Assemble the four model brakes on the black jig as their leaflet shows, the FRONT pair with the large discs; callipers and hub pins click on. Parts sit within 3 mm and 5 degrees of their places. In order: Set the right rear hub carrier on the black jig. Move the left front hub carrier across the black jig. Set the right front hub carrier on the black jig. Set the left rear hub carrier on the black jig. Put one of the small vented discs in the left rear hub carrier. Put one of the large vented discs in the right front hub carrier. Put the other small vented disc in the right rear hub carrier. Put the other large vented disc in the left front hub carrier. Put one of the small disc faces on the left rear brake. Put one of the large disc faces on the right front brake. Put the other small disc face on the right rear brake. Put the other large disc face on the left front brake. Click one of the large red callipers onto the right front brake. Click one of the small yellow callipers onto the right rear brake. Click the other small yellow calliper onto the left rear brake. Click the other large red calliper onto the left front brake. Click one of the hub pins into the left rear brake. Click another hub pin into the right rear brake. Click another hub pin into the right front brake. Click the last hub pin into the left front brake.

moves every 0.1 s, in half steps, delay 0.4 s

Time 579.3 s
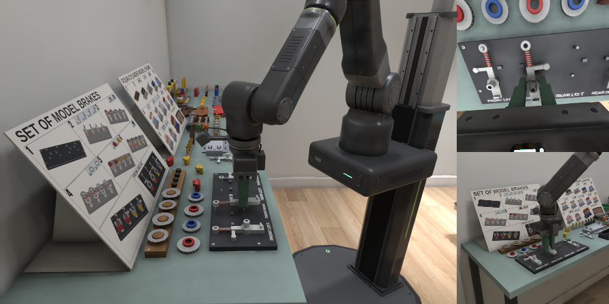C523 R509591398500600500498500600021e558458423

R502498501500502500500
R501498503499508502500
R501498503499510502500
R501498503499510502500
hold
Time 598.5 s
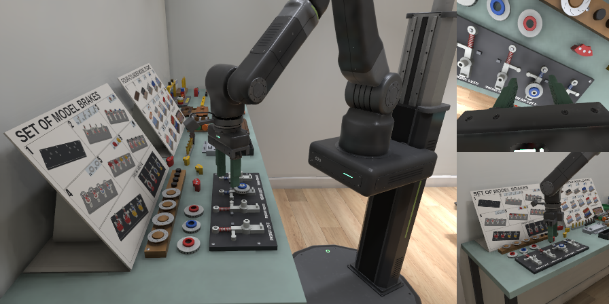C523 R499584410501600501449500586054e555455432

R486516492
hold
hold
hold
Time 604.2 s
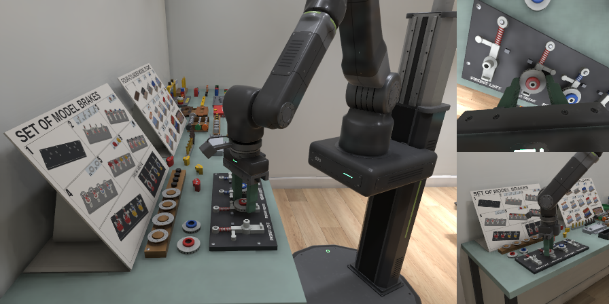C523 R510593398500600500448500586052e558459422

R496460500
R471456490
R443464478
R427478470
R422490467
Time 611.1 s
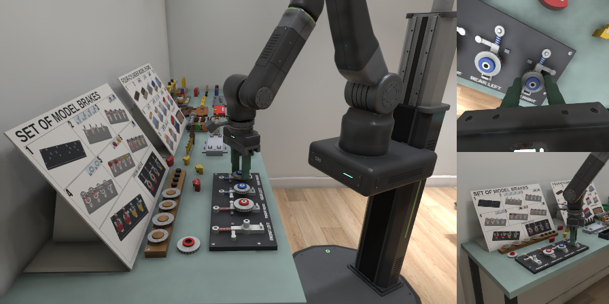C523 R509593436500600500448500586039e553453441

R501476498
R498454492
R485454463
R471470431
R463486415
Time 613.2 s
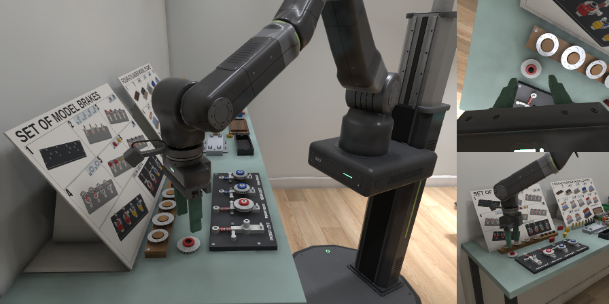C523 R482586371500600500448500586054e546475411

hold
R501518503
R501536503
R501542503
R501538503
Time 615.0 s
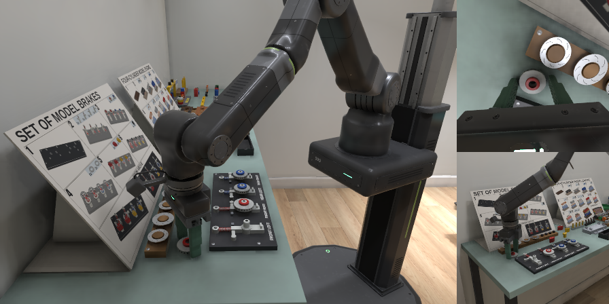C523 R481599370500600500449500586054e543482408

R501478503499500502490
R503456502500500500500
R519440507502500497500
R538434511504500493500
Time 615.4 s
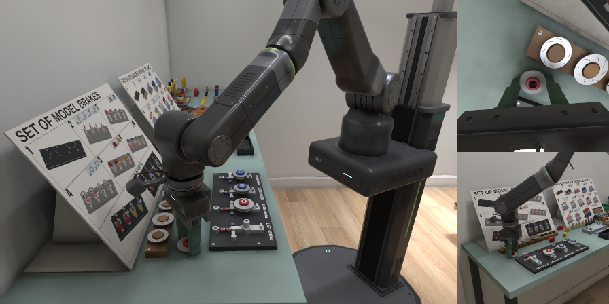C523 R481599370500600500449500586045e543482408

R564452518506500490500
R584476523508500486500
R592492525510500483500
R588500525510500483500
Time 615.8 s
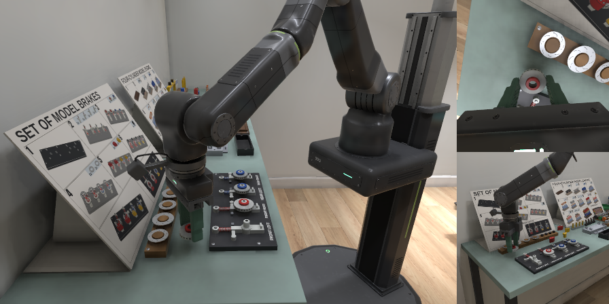C523 R484589371501600501449500586045e546477410

R566514519506500487500
R540526515502500492500
R518520509
hold
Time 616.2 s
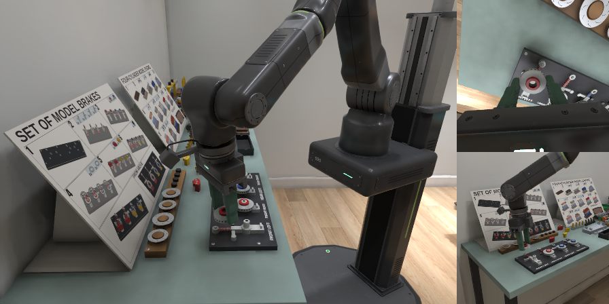C523 R502584376512599507449500586045e553468412

hold
hold
R503504502
R505508503
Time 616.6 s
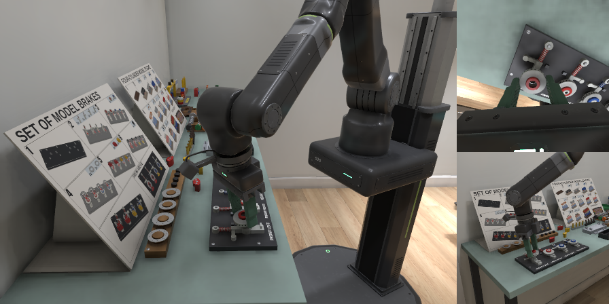C523 R509588378517598509449501586045e555467411

R506506506
R506502506
R507502504
R507502504
R506502506497500505500
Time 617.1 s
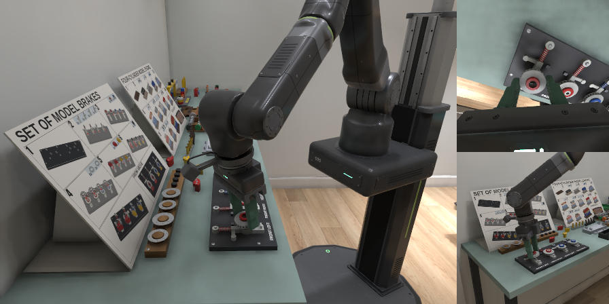C523 R510590378517598509449500586045e555468411

R504504505493500512500
R502504504490500517500
R502506501489500519500
R500510500492500514500
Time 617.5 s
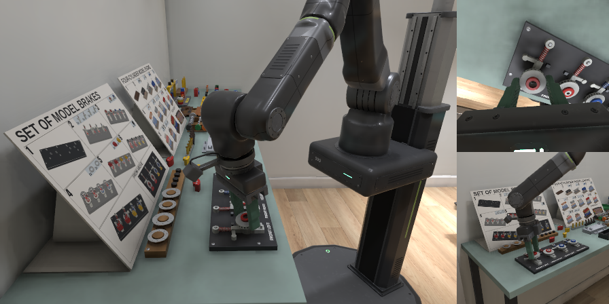C523 R511590379515598509449501586045e556467411

R499512502498500508500
R499508502
R500500500499500502500
hold
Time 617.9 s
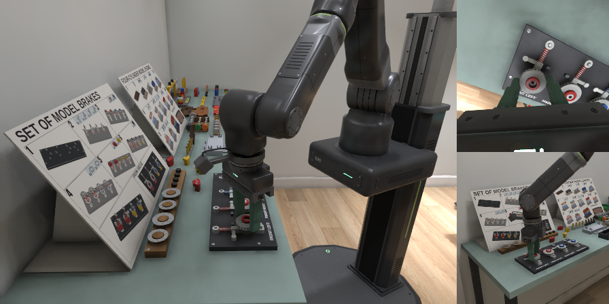C523 R511592379502600501449501586045e559464413

R501500503
R501500503500500500510
R501500503500500500509
hold
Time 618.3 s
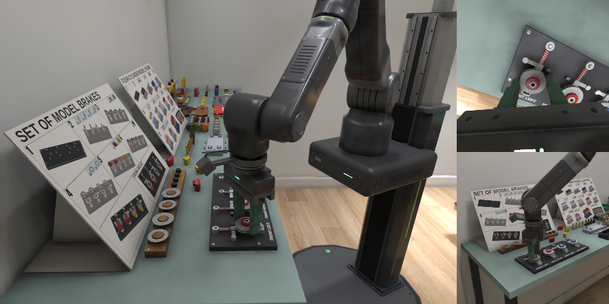C523 R510593379500600500449500586045e560464413

hold
hold
hold
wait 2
R499476502
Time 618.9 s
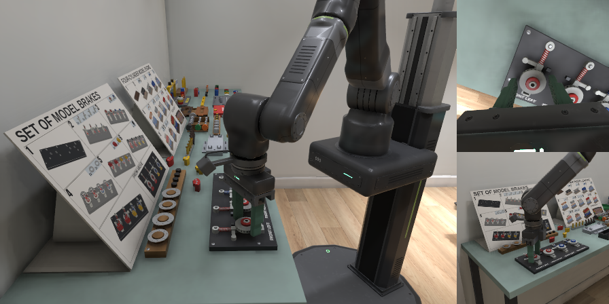C523 R510593379500600500449500586054e559464413

R493454500500502500500
R467448496500512500500
R437456492500522500500
R416466489500528500500
R409474487500532500500
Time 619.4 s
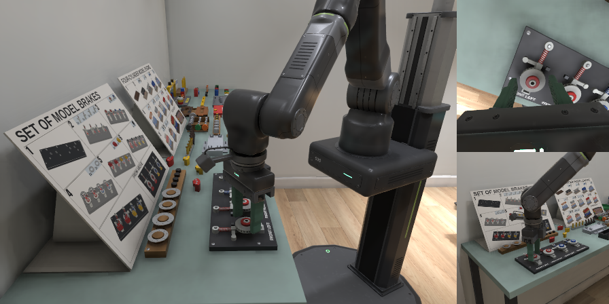C523 R510590378500600500449500586054e560463413

R408480486500532500500
R409480487499532502500
R409478487499532502500
R414482488500530500500
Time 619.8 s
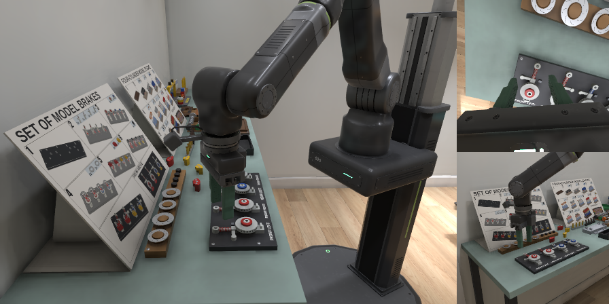C523 R495581376500600500465500594054e556463416

R433498490499522502500
R458514496499514502500
R482510499
hold
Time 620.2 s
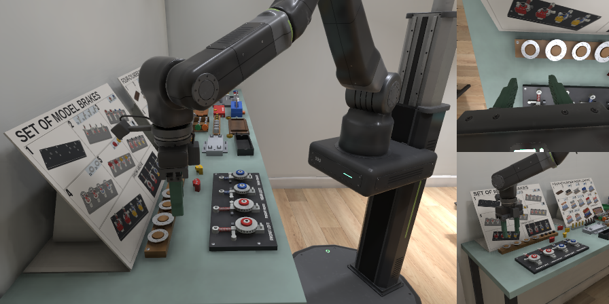C523 R474577373500600500489500599054e546472414

hold
hold
R501504503500490500494
R501506503500476500500
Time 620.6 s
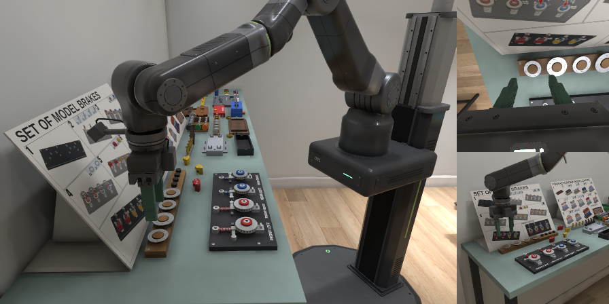C523 R466579371500600500498500600054e540480413

R502510501500460500500
R502514501500446500500
R502518501500440500500
R501518503500440500500
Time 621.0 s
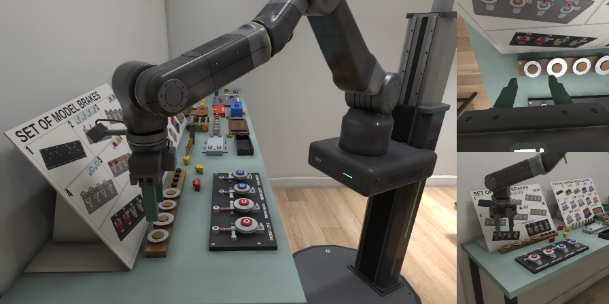C523 R466579371500600500492500600054e539480412

R499522502499452502500
R499528502499466502500
R502532501500482500500
R502530501
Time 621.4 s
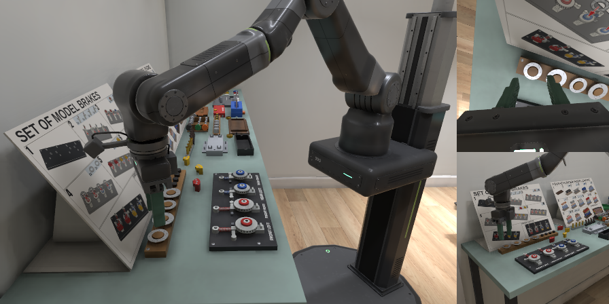C523 R466583371500600500453500588048e539482412

R503528502
R502524504500500500500
R501514503
hold
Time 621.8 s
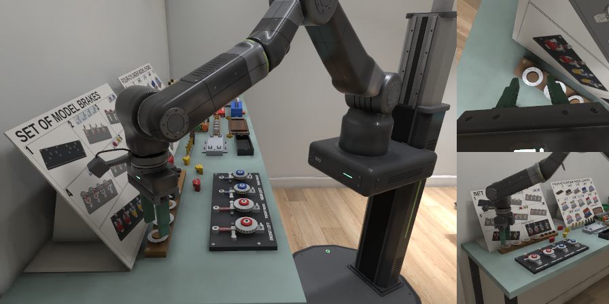C523 R466590371500600500435500576048e537485411

hold
hold
R502498501
R502498501500500500460
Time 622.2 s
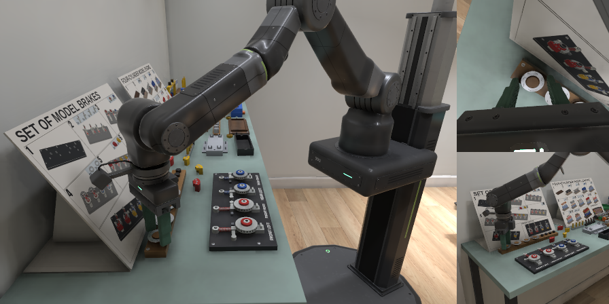C523 R466594371500600500434500576048e536487410

R502498501500500500460
R502498501500500500460
R502498501500500500460
R501498503500500500490
R501498503500500500490
R501486503500500500490
R504462505
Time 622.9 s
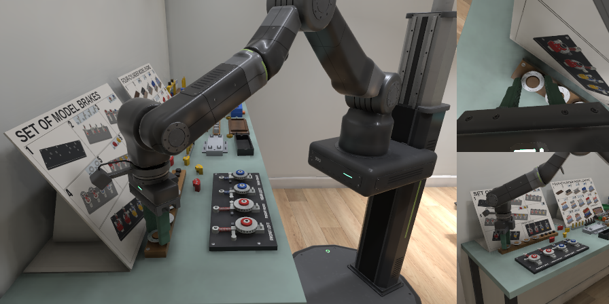C523 R466594371500600500435500576039e536487409

R519452519
R545460546501500498500
R563474566503500495500
R571488576504500493500
R574498575506500494500
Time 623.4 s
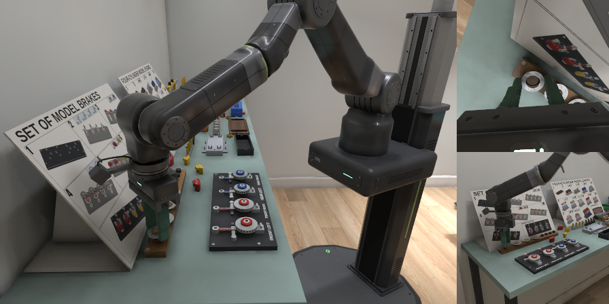C523 R466590371500600500434500576039e537485410

R576500576505500496500
R576498576505500496500
R573498577503500495500
R573498577504500493500
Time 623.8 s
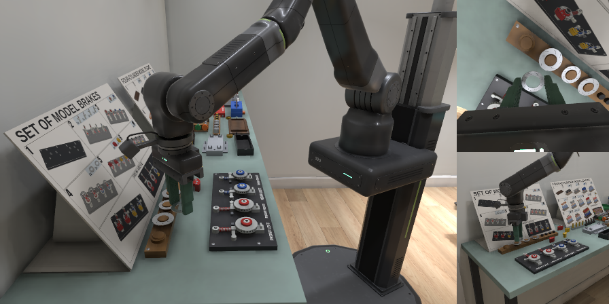C523 R479585384503600502435500576039e544472418

R573498577506500494500
R564508564505500496500
R544524543
R523528523
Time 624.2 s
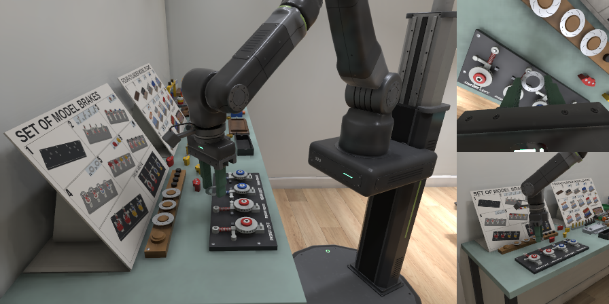C523 R495585401506600505434500576039e551461425

hold
hold
R502498501
hold
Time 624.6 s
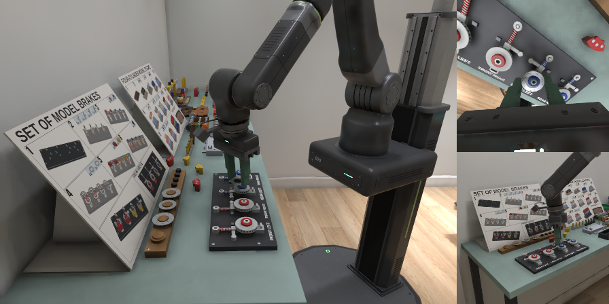C523 R508587415509599508435500576039e556456430

R502502501
R502506504
R504508505
R506504506
R506502506
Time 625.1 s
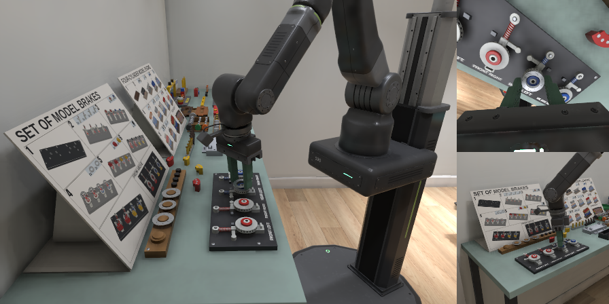C523 R509589416509599508435500576039e555456430

R506500506
R505500503498500503500
R503502502493500508500
R502502501492500509500
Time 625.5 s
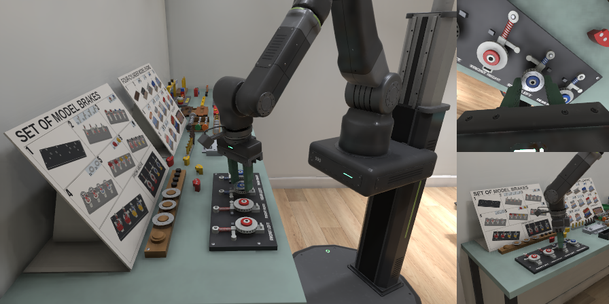C523 R510591417509599508435500576039e554456430

R500502500491500511500
R498502499492500509500
hold
R500498500
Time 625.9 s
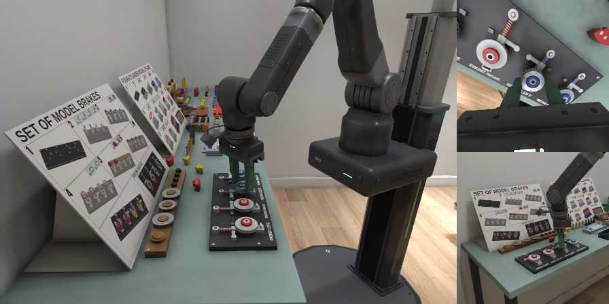C523 R510591417506600505434500576039e555456431

hold
hold
hold
R502498501500500500515
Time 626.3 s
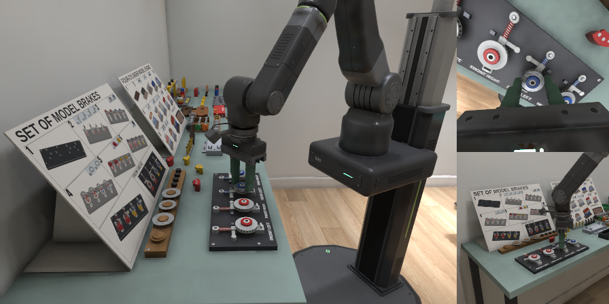C523 R510592417500600500435500576039e556454432

hold
hold
hold
hold
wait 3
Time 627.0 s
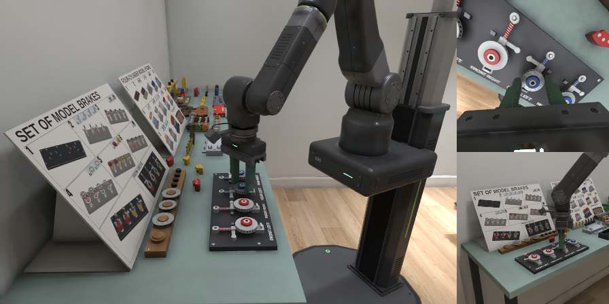C523 R510592416500600500435500576051e556454432

R499478502
R493458500500504500500
R466454498500516500500
R435460496500530500500
R417472494500538500500
R410478495500542500500
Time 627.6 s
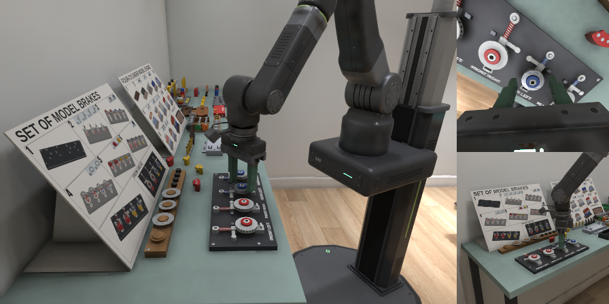C523 R509590416500600500435500576054e557453432

R410480495500542500500
R410482495499542502500
R410482495499542502500
R414484495500540500500
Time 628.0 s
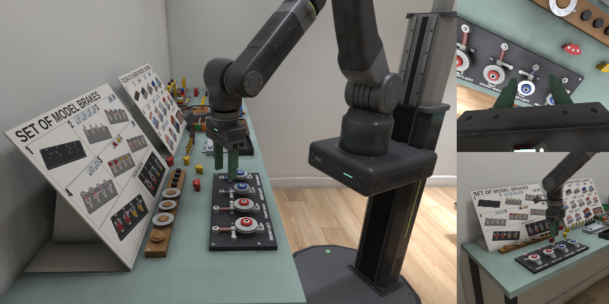C523 R497581415500600500451500587054e555454435

R435500496500530500500
R460514497499518502500
R482512499499508502500
hold
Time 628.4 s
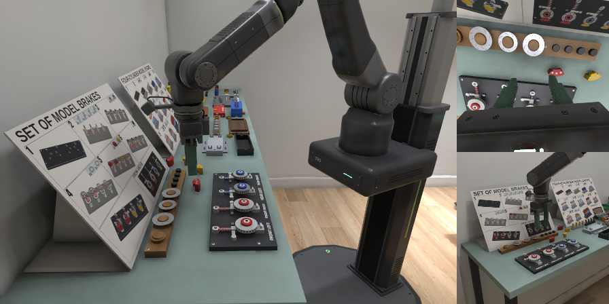C523 R476577414500600500482500598054e545461435

hold
hold
hold
R502498501500486500500
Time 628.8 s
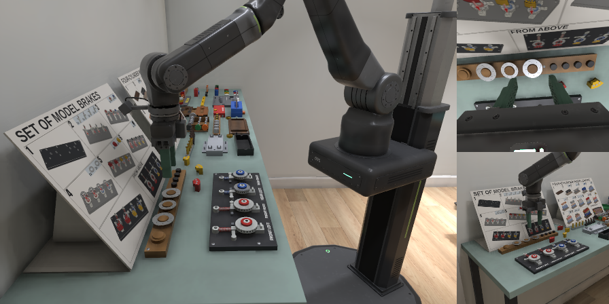C523 R465579413500600500498500600054e539467434

R502498501500468500500
R502496501500454500500
R502496501500446500500
R502498501500442500500
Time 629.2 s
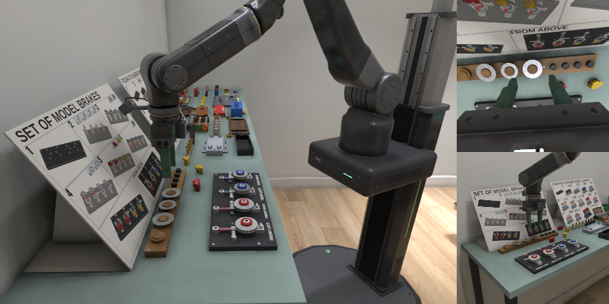C523 R465579413500600500498500600054e539467434

R502502501500444500500
R502512501499456502500
R502518501499470502500
R502512501500484500500
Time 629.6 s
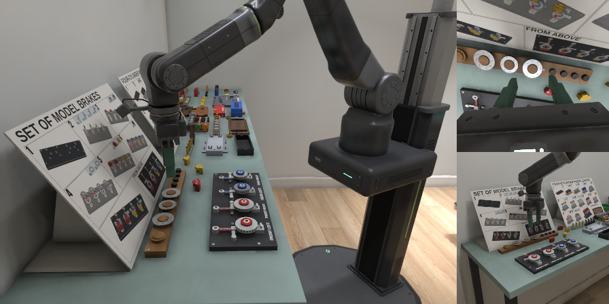C523 R465578413500600500466500594054e539467434

hold
hold
R502518501
R500538500
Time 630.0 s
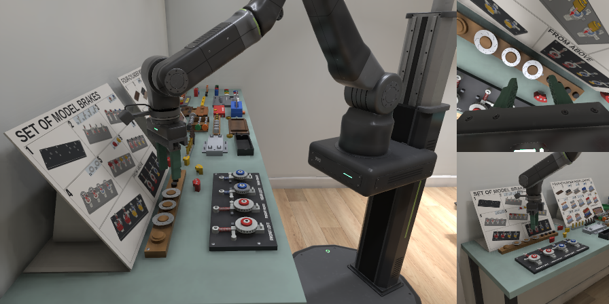C523 R465581413500600499436500577054e538467433

R500542500
R503538499
R503532499
R502526501
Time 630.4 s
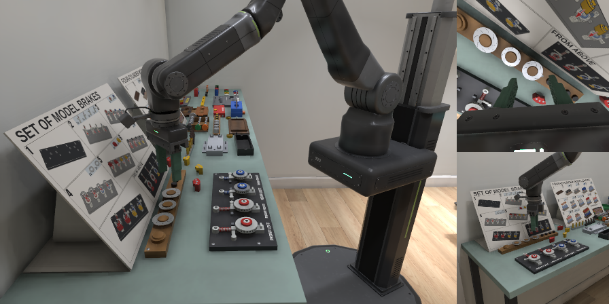C523 R466583413500600500434500575054e537469433

R502514501
hold
R502498501
hold
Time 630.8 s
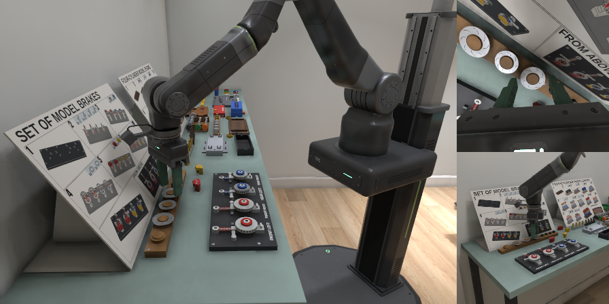C523 R465592413500600500435500576054e534473431

R502498501500500500460
R502498501500500500460
R502498501500500500460
R502498501500500500460
R502494501500500500490
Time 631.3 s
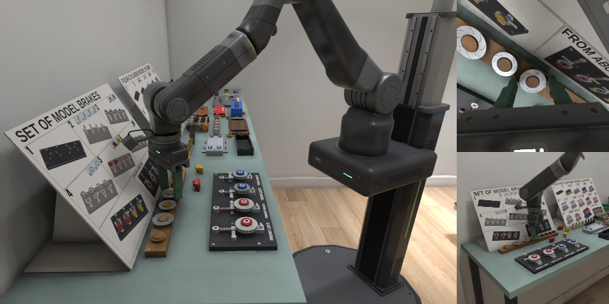C523 R465594413500600500435500576054e533474431

R503476499500500500490
R508458498500500500490
R538456488503500499500
R568466476505500496500
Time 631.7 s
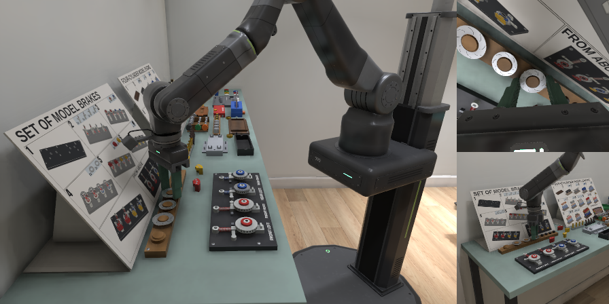C523 R465594413500600500435500576045e533474431

R585480467505500496500
R593494465504500493500
R595498466504500493500
R593498465504500493500
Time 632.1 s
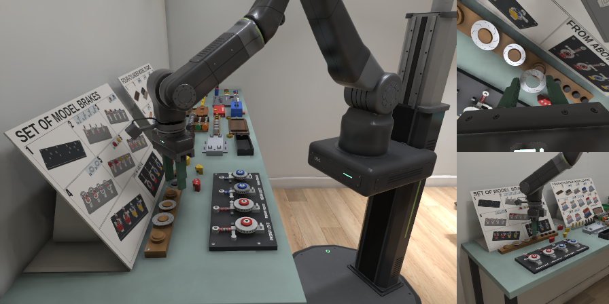C523 R471586411501600501435500576045e537469431

R593500465504500493500
R589502469504500493500
R566516479503500495500
R541528490
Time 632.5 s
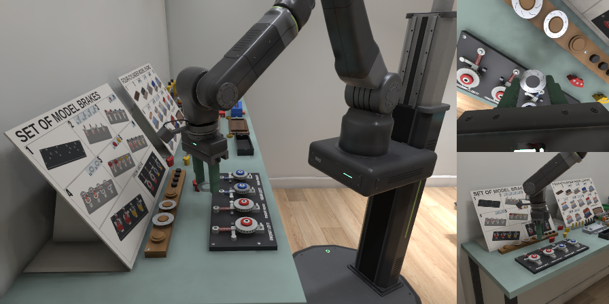C523 R491585403505600505435500576045e548462427

R518522497
hold
hold
hold
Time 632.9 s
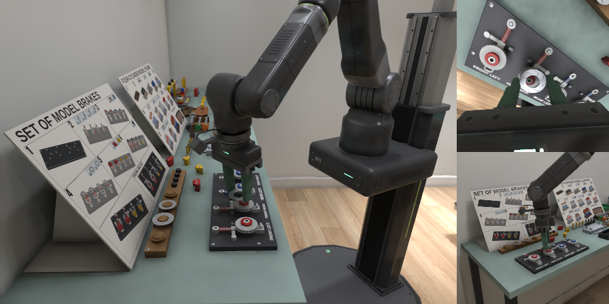C523 R508587397509599508435500576045e557459422

hold
R502504504
R504508505
R504506505
R504502505
